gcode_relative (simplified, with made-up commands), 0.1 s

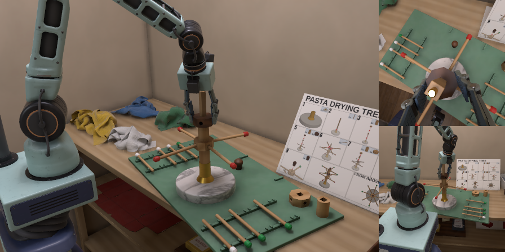R 482 -57 271, 27 21 -94, 63 -78 0, 59. Base. Camera -174 -966 700, 51 77 -38, 82 -57 -5

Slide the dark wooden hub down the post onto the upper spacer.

G91 G1 X0.0 Y0.1 Z-0.4 A0.1 B-0.1 C0.0 S78.4
